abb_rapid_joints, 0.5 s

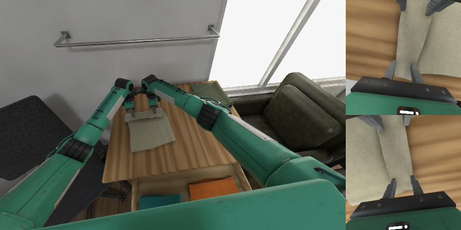R joints 65 -3 -66 42 53 -86 -52, 740 19 848, 4 0 -100, 100 4 4, 40. L joints 52 10 -40 60 36 -97 -61, 737 150 846, 4 -1 -100, -100 -4 -4, 40. Torso joints 687. Base. Head -9 49. Camera 135 -11 1475, 65 -10 -75, -15 -99 0
T_ROB_R: MoveAbsJ [65.2,-3.2,-65.5,42.1,53.0,-85.6,-51.7], vmax, fine, tool0;
T_ROB_R: g_MoveTo 39.6;
T_ROB_L: MoveAbsJ [51.9,10.4,-39.6,60.1,35.7,-96.6,-60.7], vmax, fine, tool0;
T_ROB_L: g_MoveTo 39.9;
Set_torso [686.9];
Set_base [0.0,0.0,0.0];
Set_head [-8.5,48.7];

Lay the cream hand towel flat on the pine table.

T_ROB_R: MoveAbsJ [64.6,0.7,-67.9,51.6,53.5,-86.6,-46.4], vmax, fine, tool0;
T_ROB_R: g_MoveTo 42.6;
T_ROB_L: MoveAbsJ [49.5,12.5,-39.4,67.6,35.2,-98.4,-58.2], vmax, fine, tool0;
T_ROB_L: g_MoveTo 42.9;
Set_base [0.0,0.1,0.0];
Set_head [-8.4,48.7];
